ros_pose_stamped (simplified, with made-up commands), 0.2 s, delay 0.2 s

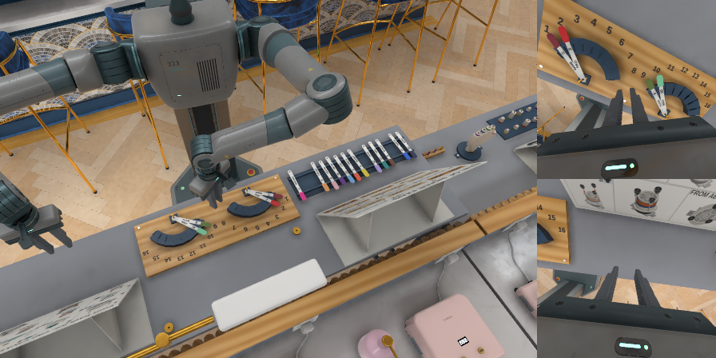R 532 -481 113, 0 0 -100, 14 -99 0, 38. L 487 -29 74, 1 -1 -100, 66 -75 1, 17. Base. Camera 1054 -22 1067, -51 15 -85, 27 96 1
right_pose: {position: {x: 0.5321, y: -0.4810, z: 0.1134}, orientation: {x: 0.998, y: 0.070, z: 0.001, w: 0.000}}
right_gripper: {position: 0.0377}
left_pose: {position: {x: 0.4872, y: -0.0291, z: 0.0736}, orientation: {x: 0.935, y: 0.353, z: 0.002, w: 0.005}}
left_gripper: {position: 0.0170}
base: {forward: 0.0000, left: 0.0000, turn_left: 0.000}

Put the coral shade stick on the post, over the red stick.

right_pose: {position: {x: 0.5320, y: -0.4811, z: 0.1133}, orientation: {x: 0.998, y: 0.070, z: 0.001, w: 0.001}}
left_pose: {position: {x: 0.4694, y: 0.0897, z: 0.0729}, orientation: {x: 0.962, y: 0.273, z: 0.001, w: -0.001}}
base: {forward: 0.0000, left: -0.0001, turn_left: -0.001}
